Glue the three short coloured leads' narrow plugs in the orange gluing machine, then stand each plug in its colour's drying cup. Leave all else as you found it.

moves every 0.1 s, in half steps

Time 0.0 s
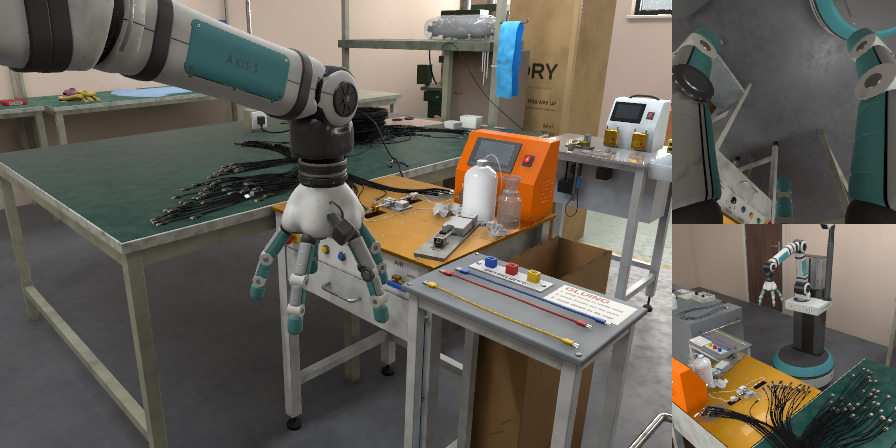C519 R490581418500600500423500564158t500410647i585472647m553573647r447573647l415472647e425495342

R500498498
Ri502499499l498499499
Ri510497495l490497495
Ri519494490l481494490
Ri518494489l482494489
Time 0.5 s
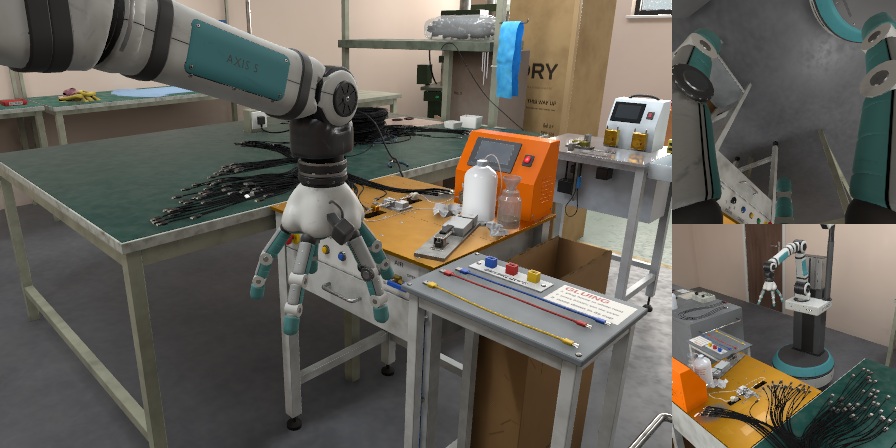C519 R490581418500600500423500564158t500410647i600467640m553573647r447573647l400467640e426495343

Ri517495487l483495487
hold
Ri509497492l491497492
hold
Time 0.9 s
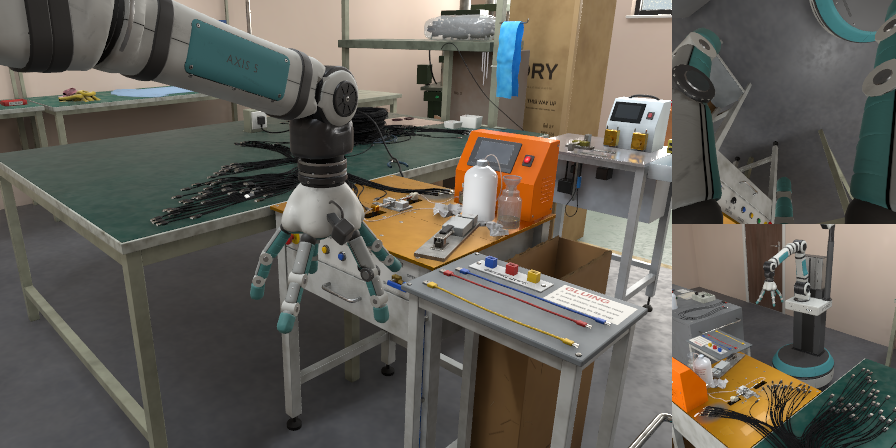C519 R490581418500600500423500564158t500410647i610464632m553573647r447573647l390464632e426495343

Ri504499496l496499496
R500496498i502499498l498499498
R500488498e500488500
R500476496e500476500
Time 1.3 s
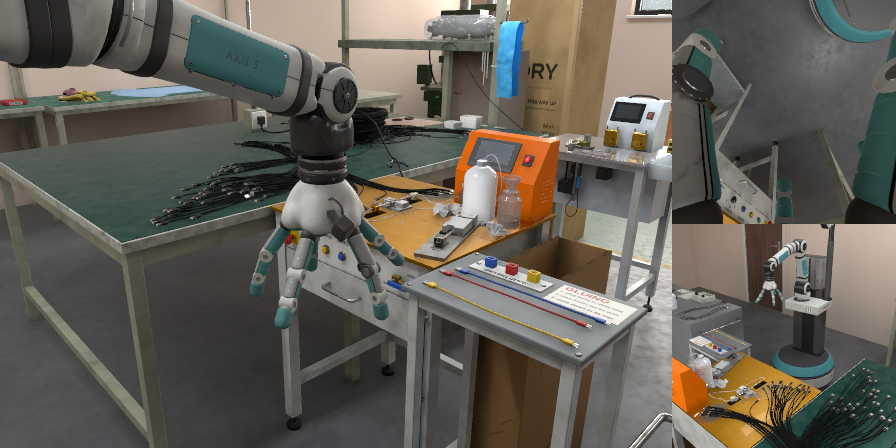C519 R490579418500600500423500564158t500410647i613463629m553573647r447573647l387463629e425495343

R500466496e500464500
R500458498e500460500
R500448498e500458498
R500446498e498458498
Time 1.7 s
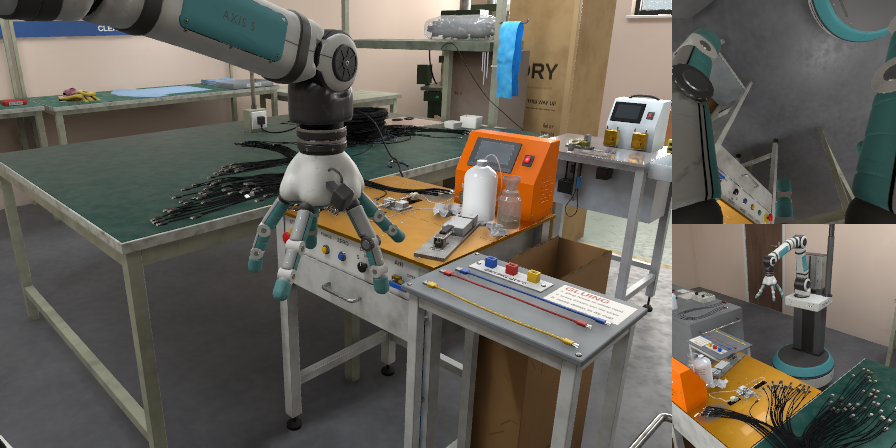C519 R490570418500600500423500564158t500410647i613463629m553573647r447573647l387463629e425486342

R502450498e500458498
R502456498e500458500
R500458498e500458500
R500456498e500458500
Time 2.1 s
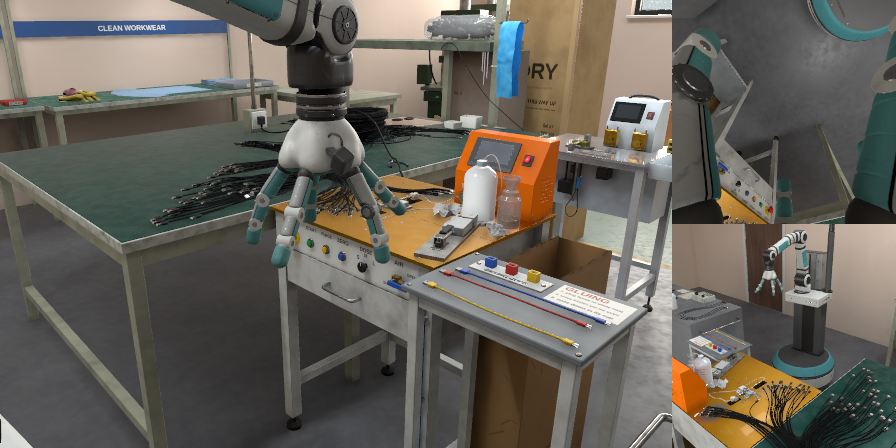C519 R490560418500600500423500564158t500410647i613463629m553573647r447573647l387463629e425477342

R500458498e500458500
R500458496e500458500
R500456496e500458500
R500458498e500458500
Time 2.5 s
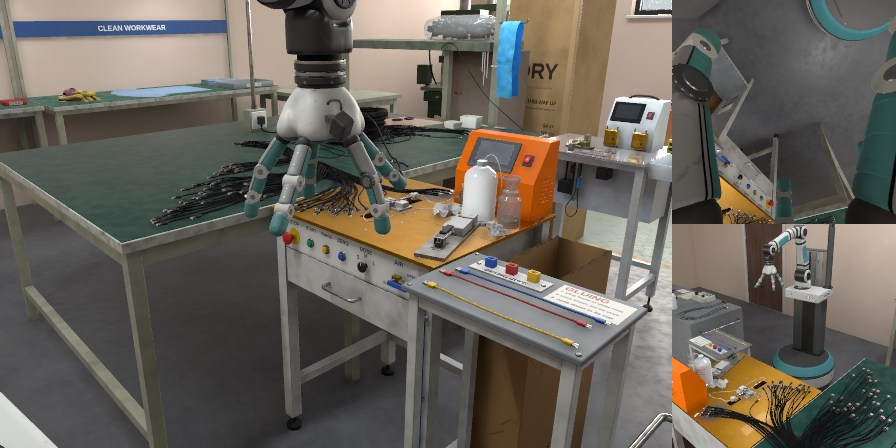C519 R490551418500600500423500564158t500410647i613463629m553573647r447573647l387463629e425468342

R500458498e500458500
R500458498e500458500
R502456498e500458500
R502456498e500458500
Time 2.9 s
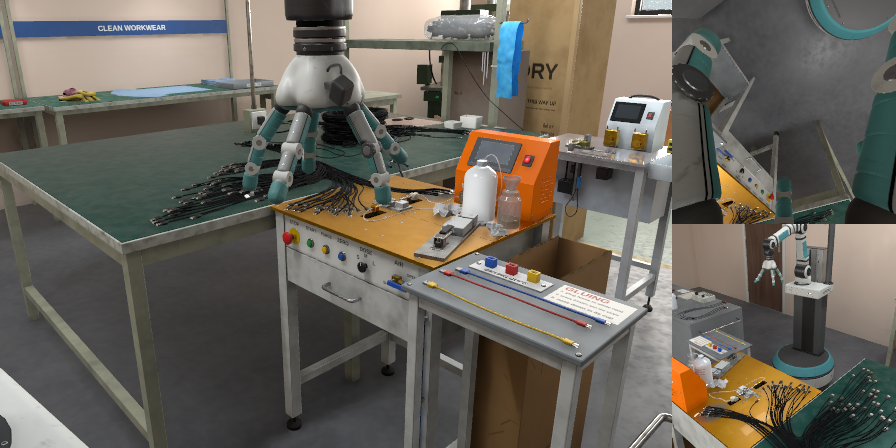C519 R490542418500600500423500564158t500410647i613463629m553573647r447573647l387463629e425459342

R500456496e500458500
R500458496e500458500
R500458496e500458500
R500462498e500458500
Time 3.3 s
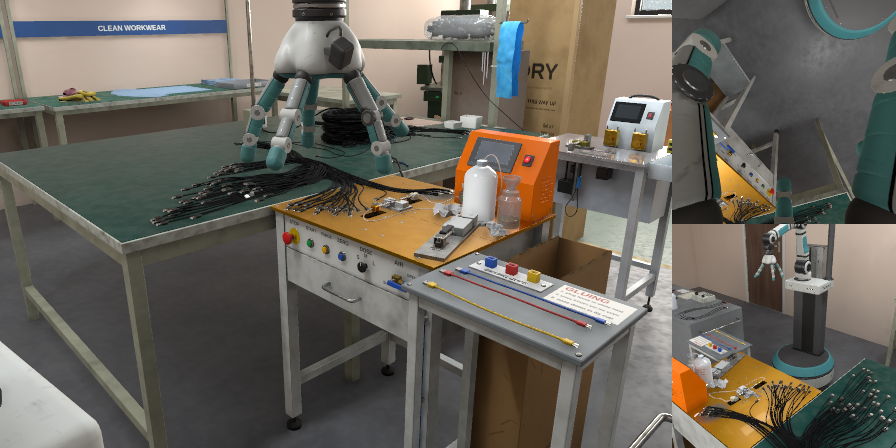C519 R490533418500600500423500564158t500410647i613463629m553573647r447573647l387463629e425450342

R500470498e502460502
R500482498e502474502
hold
hold
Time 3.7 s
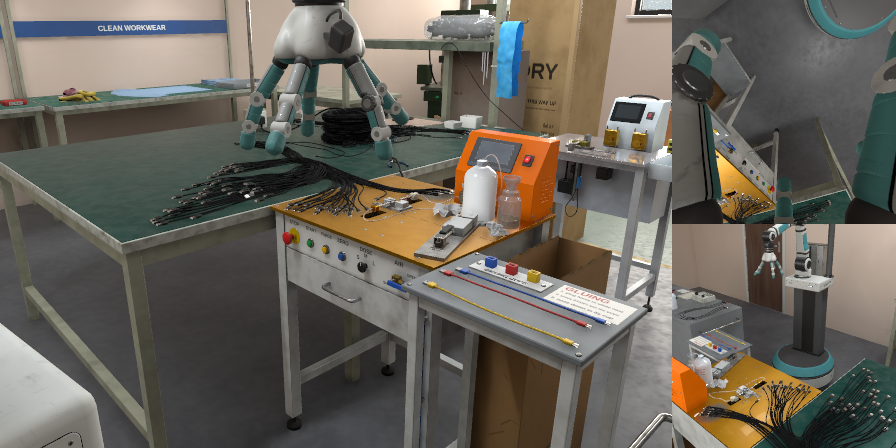C519 R490530418500600500423500564158t500410647i613463629m553573647r447573647l387463629e426445343

hold
hold
hold
B504503500
B510506500
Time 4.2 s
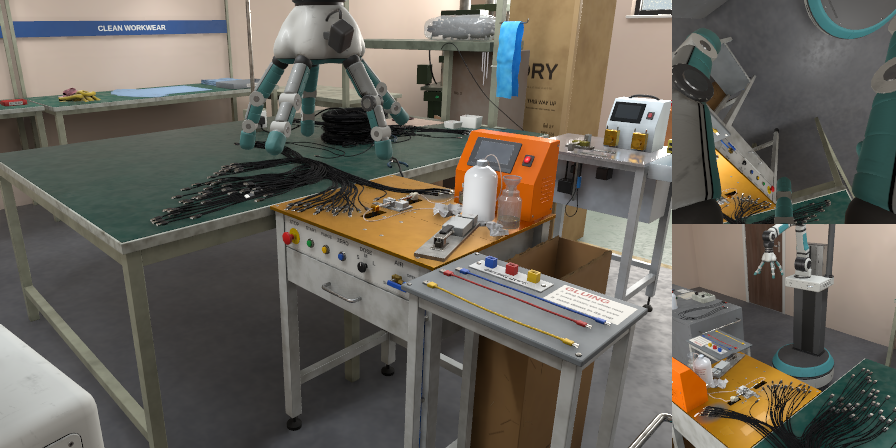C519 R490530418500600500423500564158t500410647i613463629m553573647r447573647l387463629e426445343

B516511500
B522515500
B528518499
B533521499
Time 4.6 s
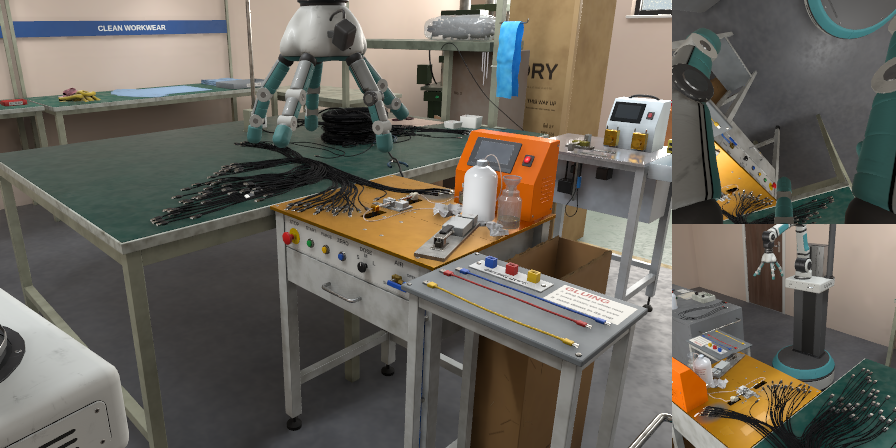C519 R491530428500600500423500564158t500410647i613463629m553573647r447573647l387463629e427445354

B538525500
B542528500
B546530499
B550533499
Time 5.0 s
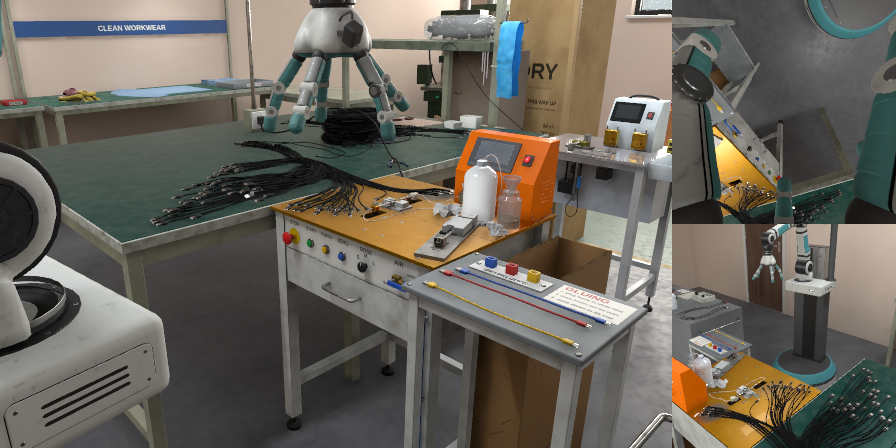C519 R494530449500600500424500564158t500410647i613463629m553573647r447573647l387463629e429445375

B553535499
B555536500
B556537500
B557538499
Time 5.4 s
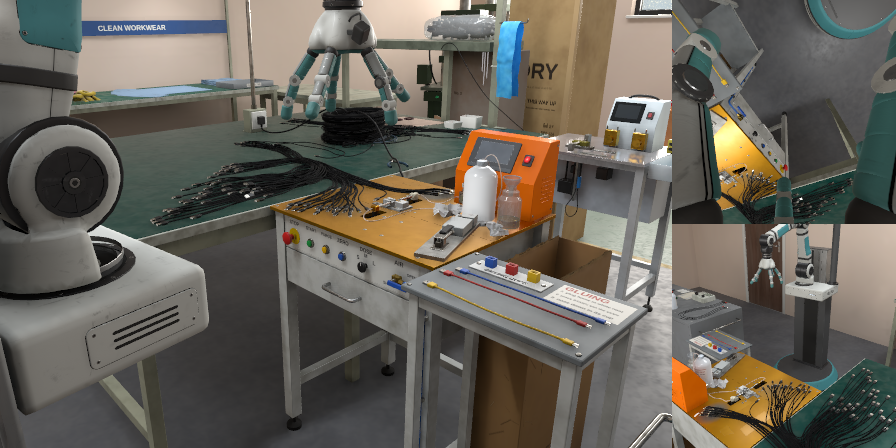C519 R498530477500600500424500565158t500410647i613463629m553573647r447573647l387463629e433445402

B557538499
B557537499
B556536499
B555536499
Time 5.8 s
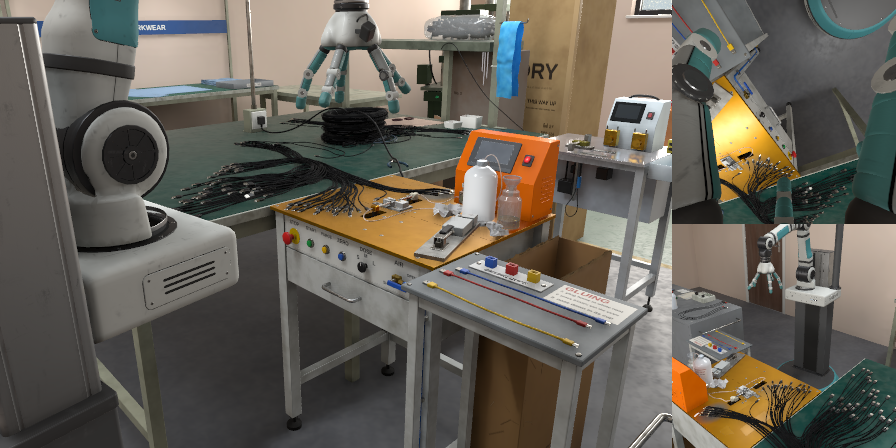C519 R502530506500600500424500565158t500410647i613463629m553573647r447573647l387463629e436445431

B552534500
B549532500
B546530499
B542528499
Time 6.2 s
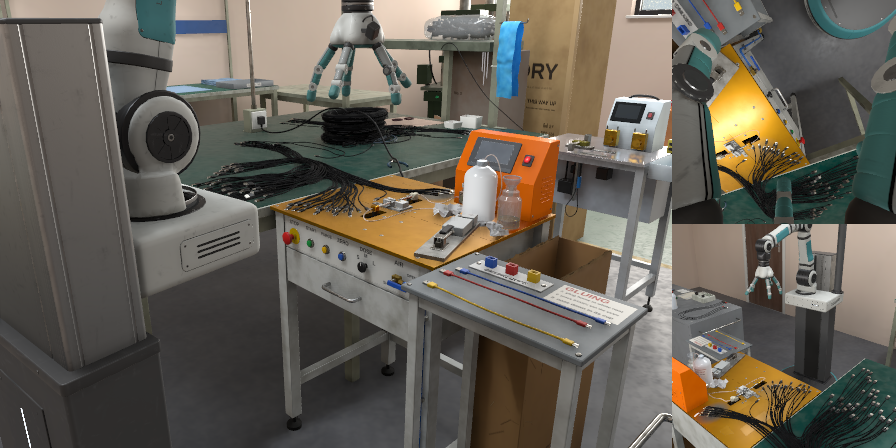C519 R505530531500600500424500565158t500410647i613463629m553573647r447573647l387463629e439445457

B537524500
B531521500
B526517500
B521514499
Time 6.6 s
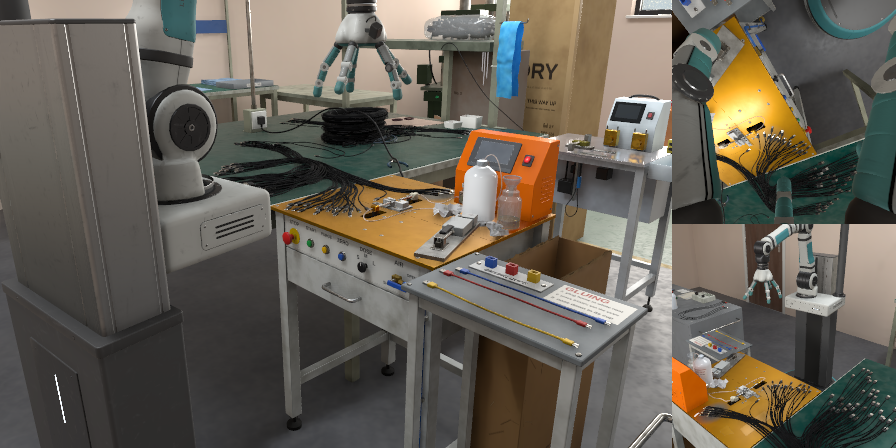C519 R507530548500600500424500565158t500410647i613463629m553573647r447573647l387463629e441445473

B515510500
B509506500
hold
hold
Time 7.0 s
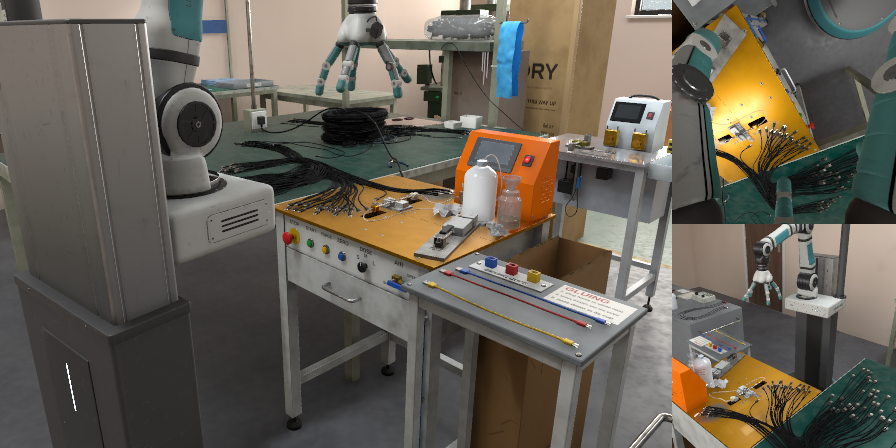C519 R508530554500600500424500565158t500410647i613463629m553573647r447573647l387463629e442445479

hold
hold
hold
B501501500
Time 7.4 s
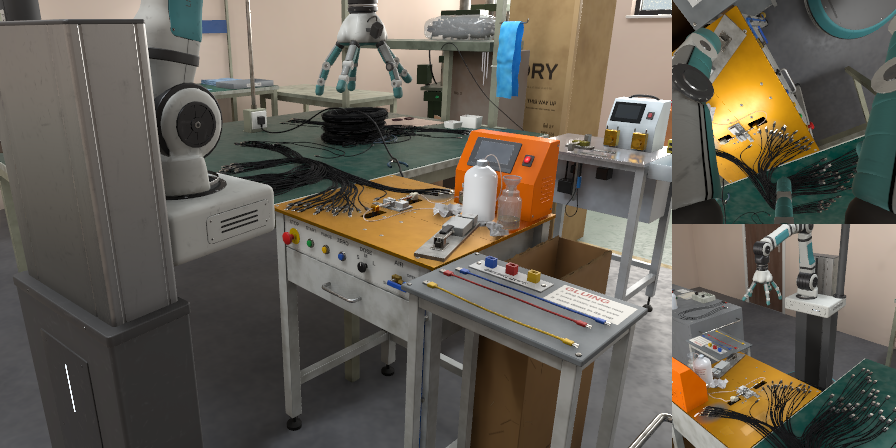C519 R508530553500600500424500565158t500410647i613463629m553573647r447573647l387463629e442445479

B508504500
B519510500
B532516500
B541521499
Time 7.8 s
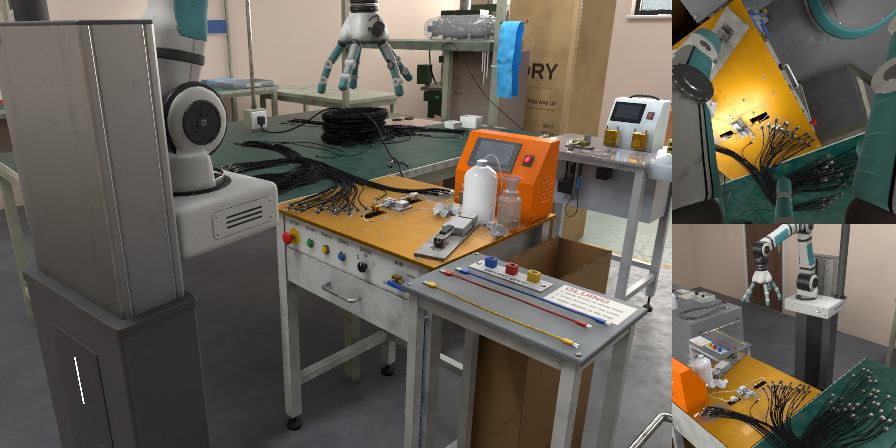C519 R509530560500600500424500565158t500410647i613463629m553573647r447573647l387463629e444445486

B546524499
B546525499
B544523500
B538520500
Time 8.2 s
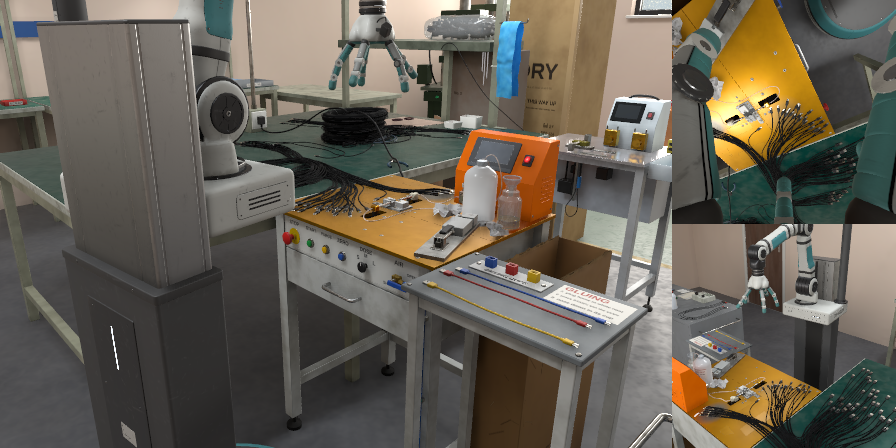C519 R515530583500600500424500565158t500410647i613463629m553573647r447573647l387463629e449445508

B529515500
B518509499
hold
hold
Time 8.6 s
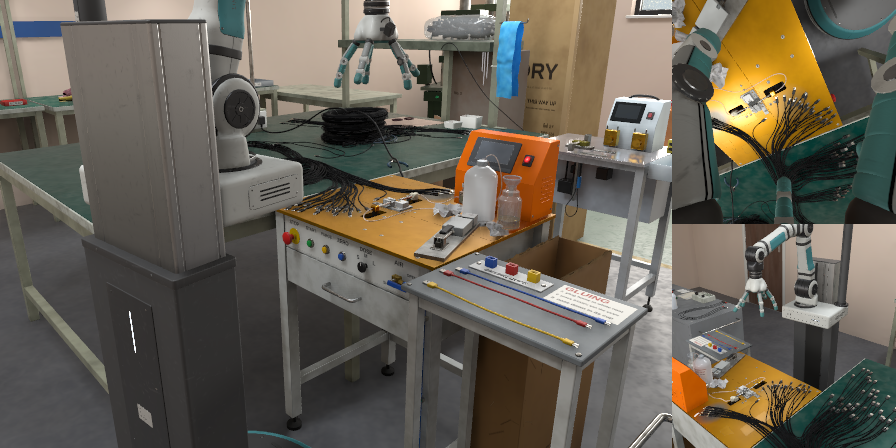C519 R517530592500600500424500565158t500410647i613463629m553573647r447573647l387463629e451445517

hold
hold
hold
hold
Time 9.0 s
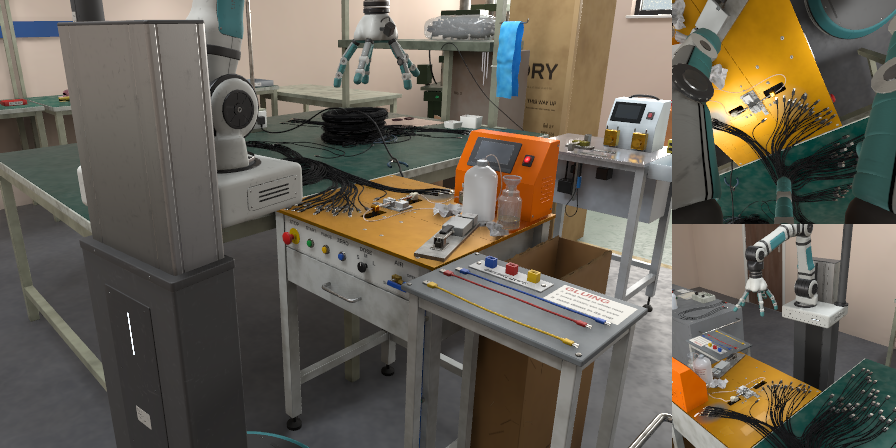C519 R517530591500600500424500565158t500410647i613463629m553573647r447573647l387463629e451445517

hold
hold
R507502493500508500500t500503500m499498500r501498500
R515506488500518500500t500506500m497495500r503495500
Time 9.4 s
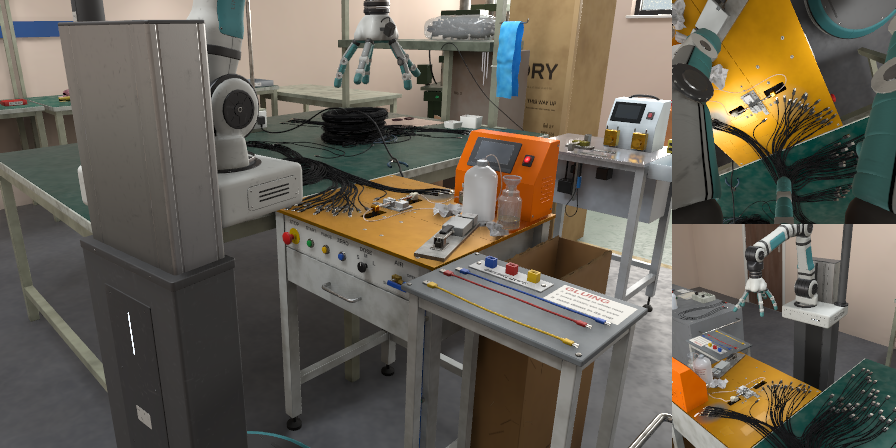C519 R518530591500600500426500567158t500411647i613463629m552572647r448572647l387463629e452445517

R526512481500532500500t500509500m495493500r505493500
R536518476500546500500t500510500m494492500r506492500
R547524469500562500500t500509500m494492500r506492500
R557526464502572500500t500507500m494492500r506492500
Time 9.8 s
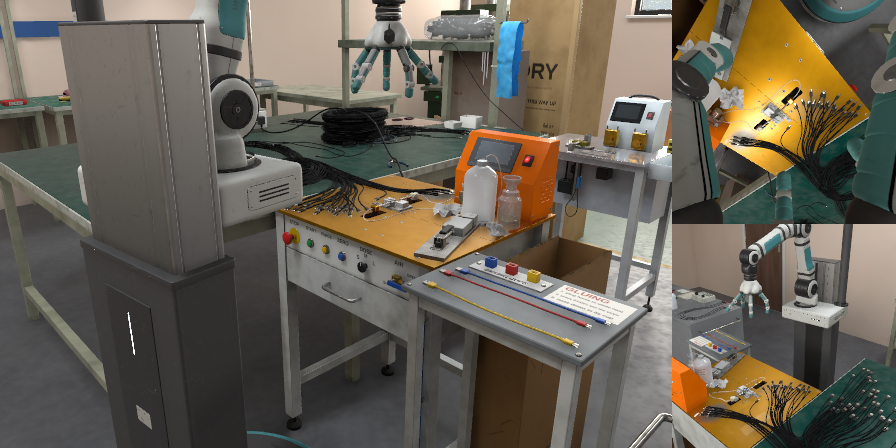C519 R525534587500600500452500588138t500423647i613463629m545562647r455562647l387463629e455445519

R560528461500576498500t500505500m494492500r506492500
R562530461500576498500t500505500m494491500r506491500
R562530461500578500500t500506500m494491500r506491500
R562530459500578500500t500507500m493491500r507491500
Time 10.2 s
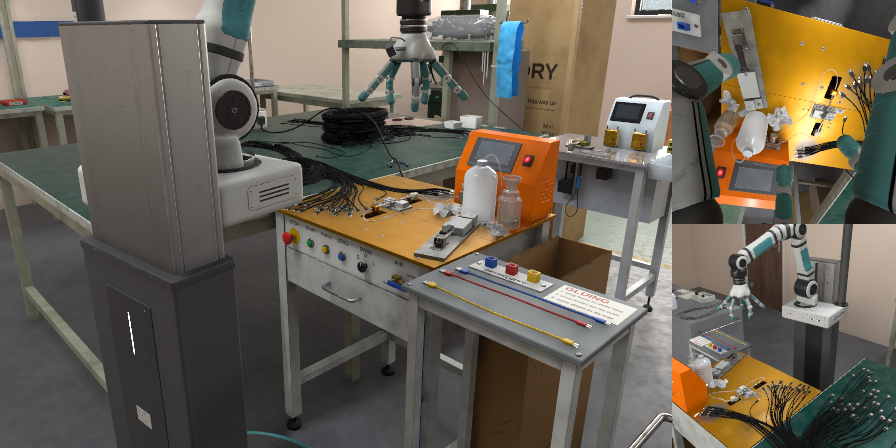C519 R539541579500600500507500600116t500431647i613463629m538552647r462552647l387463629e462447521

R560530459500578498500t500508500m493491500r507491500
R558530458500578498500t500508500m493491500r507491500
R555530454500578498500t500508500m493491500r507491500
R555530448500578500500t500508499m493491498r507491498
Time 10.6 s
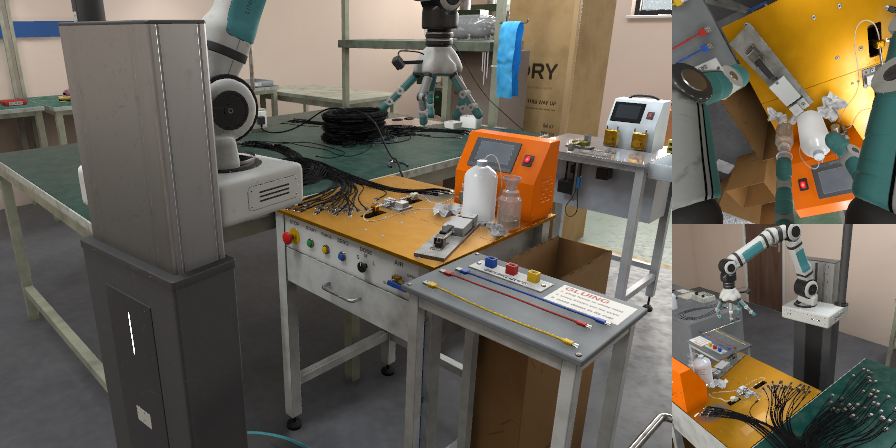C519 R551548571500600500561500579091t500441647i613463629m530541647r470541647l387463629e469450522

R552530444500578500500t500508500m493491494r507491494
R552530442500578498500t500509500m493491491r507491491
R550530438500578498500t500510500m494491488r506491488
R548530437500578498500t500511496m494492491r506492491
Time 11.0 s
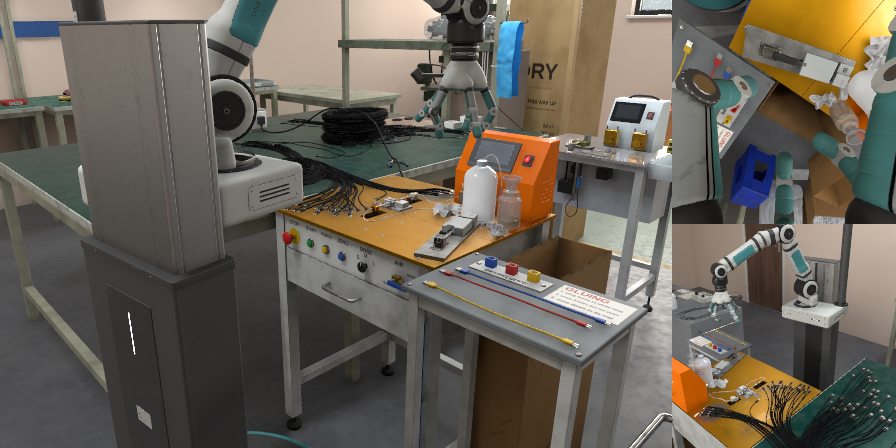C519 R563555559500600500595500533063t500452647i613463629m521529637r479529637l387463629e477453521

R548530439500578500500t500511492m494492495r506492495
R548530439500578500500t500511489m494491499r506491499
R550530436500578500500t500510490m494491500r506491500
R547530435498578498500t500510494
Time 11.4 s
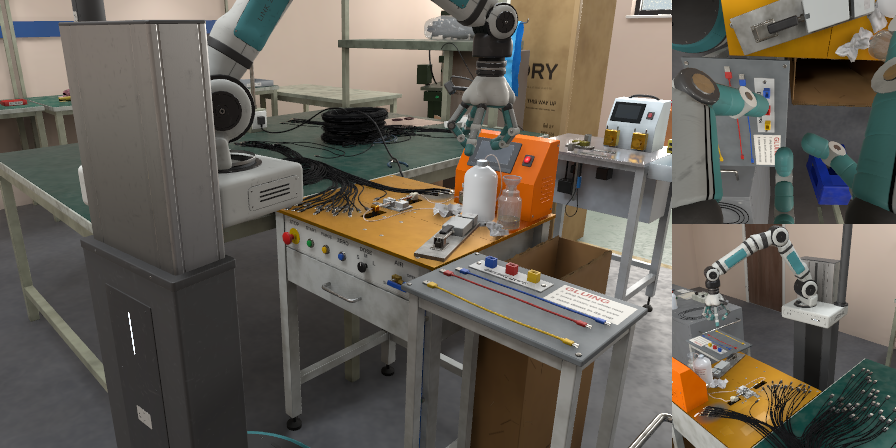C519 R574562546499600500597501475037t500467635i613463629m514519633r486519633l387463629e486457519

R543534433498578498500t500508497m497495499r503495499
R539538430500578498500t500507499m497496499r503496499
R536540426500578498500t500505500
R532544422500578500500t500505500
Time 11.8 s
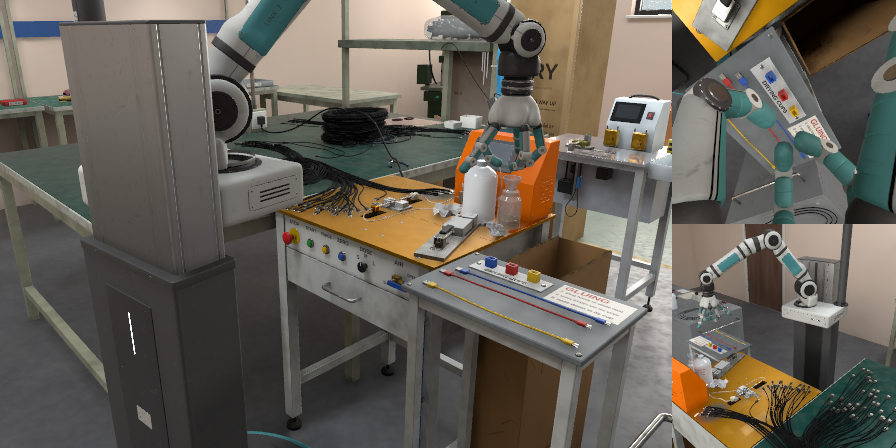C519 R583570531500600500567500426022t500476633i613463629m510513632r490513632l387463629e494461515

R530546420500578500500t500505500
R528546419500578498500t500505500
R528546419500578498500t500501499m499499500r501499500
R528546419500578500500t500504497i498501502m497496498r503496498l502501502
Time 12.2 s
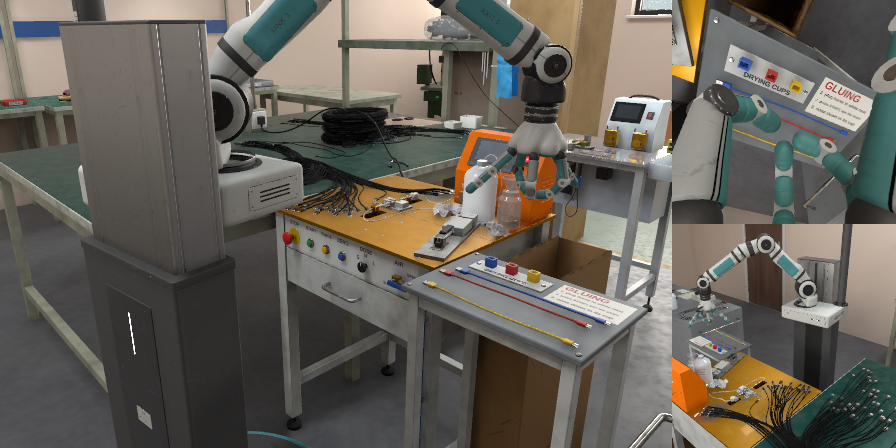C519 R590580514500600500515501401017t500482632i613463629m509513632r491513632l387463629e502467509

R526548419498578500500t500501500i499500500m500501500r500501500l501500500
R526548419498576498500t500504498i499501501m499498498r501498498l501501501
R524546419498570498500t500500501i501500499m502502501r498502501l499500499
R521546417500564498500t500500501
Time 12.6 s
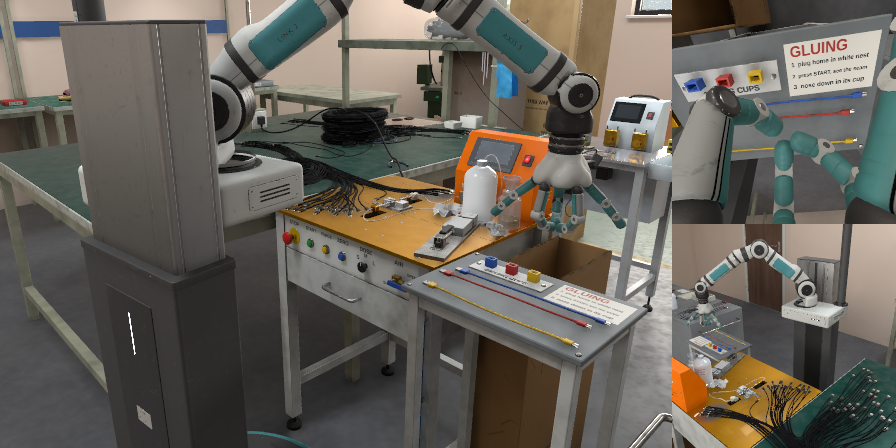C519 R596591496499600500460500408013t500485631i612464630m508511631r492511631l388464630e510476501

R517546418500556498500
R512548422500548500500t500500501
R509546435500536500500
R505544449498524498500
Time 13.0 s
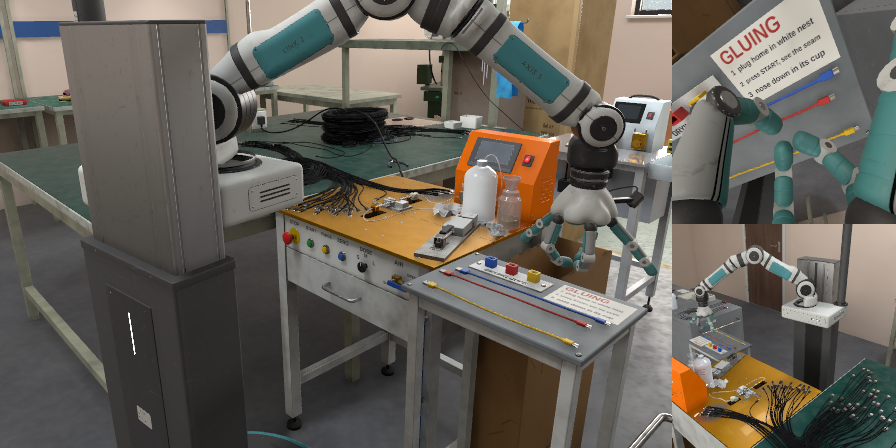C519 R600602480499600501430500429016t500484632i612464629m510513632r490513632l388464629e515485493

R502538466498514498500
R500530480500508498500
R499520492
R498512498
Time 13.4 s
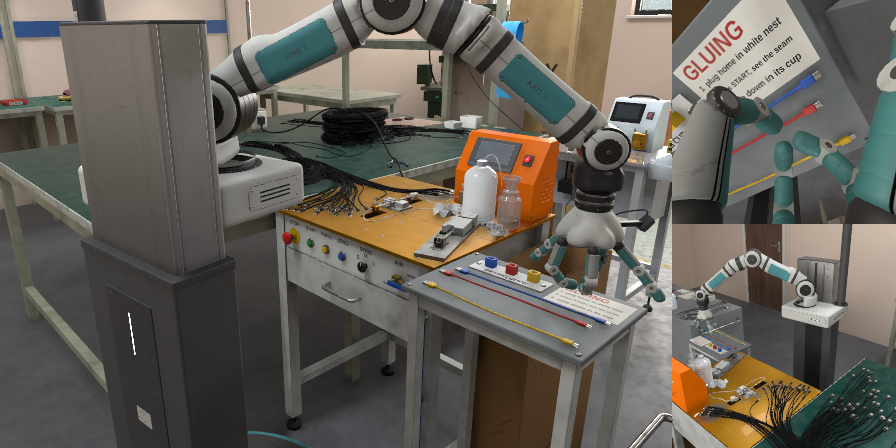C519 R601609475500600501425500434016t500484632i612464629m510513632r490513632l388464629e518490491

hold
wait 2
R496498500
hold
R498502502
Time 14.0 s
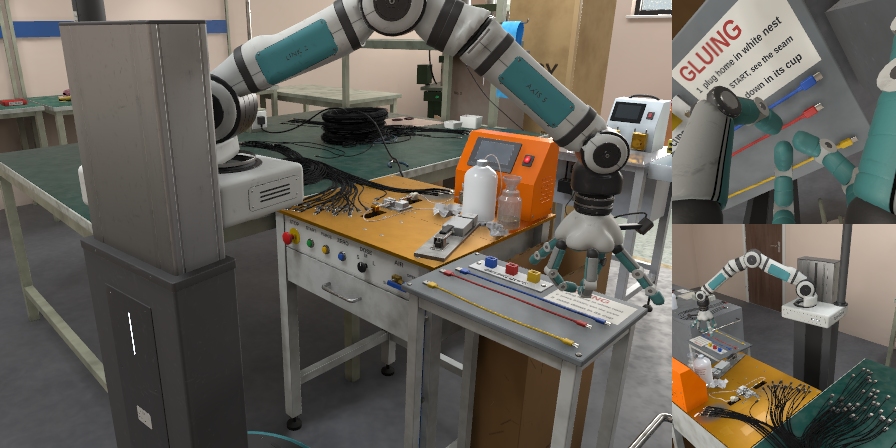C519 R601610475500600500425500434016t500484632i612464629m510513632r490513632l388464629e518490491

R500506504
R502508504500502500500
R502508504
R500508504
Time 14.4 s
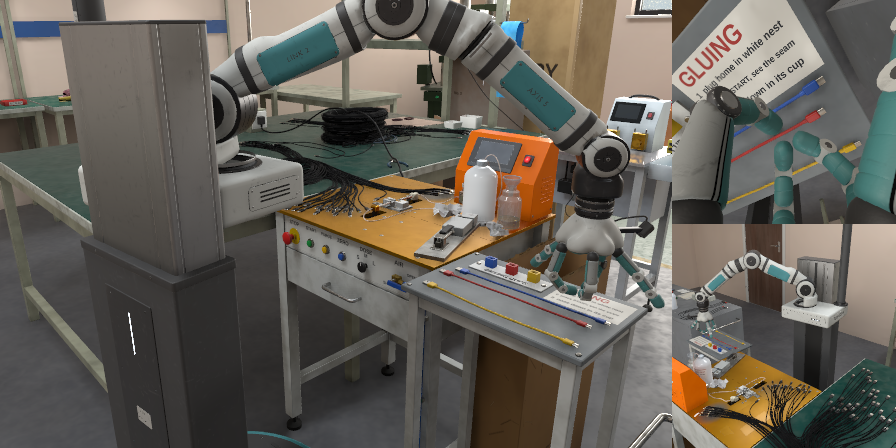C519 R601612476500600500424500435016t500484632i612464629m510513632r490513632l388464629e519492491

R500508504
R500508502
R500508502498502500500
R502508504
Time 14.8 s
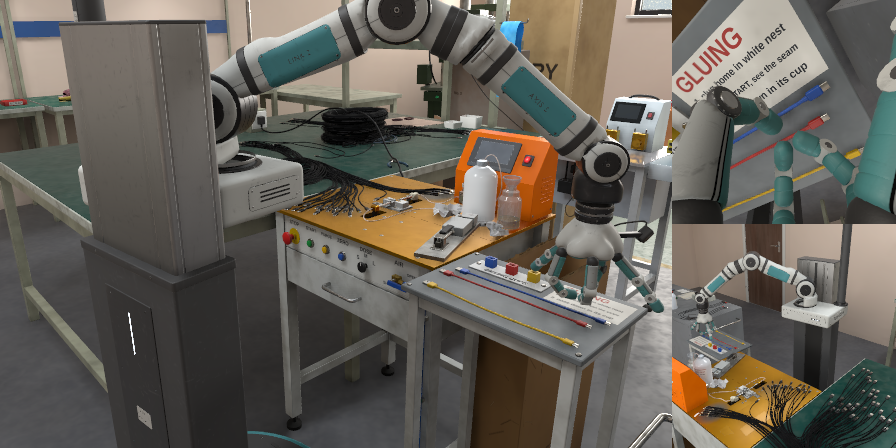C519 R602614476500600500424500435016t500484632i612464629m510513632r490513632l388464629e520493491

R502508504
R500508504
R500508504
R500508504
